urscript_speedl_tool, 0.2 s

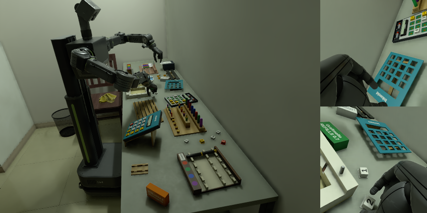R -107 602 1411, -16 97 20, 81 0 59, 16, tips 12 19 104, 13 60 105, 6 36 62, -8 34 56, -18 33 50. L -42 429 1668, 0 100 0, -88 0 48, 14, tips 13 -21 104, 13 -58 106, 5 -36 62, -8 -34 55, -18 -33 50. Base. Camera 640, -3 45 89, 100 7 0

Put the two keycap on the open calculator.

speedl(in_tool([-0.039, 0.054, 0.060, -0.02, 0.00, 0.09]), a=5) # right
rq_move(204) # right
set_thumb([0.000, 0.000, 0.000]) # right
set_index([0.000, 0.000, 0.000]) # right
set_middle([0.000, 0.000, 0.000]) # right
set_ring([0.000, 0.000, 0.000]) # right
set_little([0.000, 0.000, 0.000]) # right
speedl(in_tool([0.000, 0.000, 0.000, 0.00, 0.00, 0.00]), a=5) # left
rq_move(213) # left
set_thumb([0.000, 0.000, 0.000]) # left
set_index([0.000, 0.000, 0.000]) # left
set_middle([0.000, 0.000, 0.000]) # left
set_ring([0.000, 0.000, 0.000]) # left
set_little([0.000, 0.000, 0.000]) # left
set_base([0.000, 0.000, 0.00])
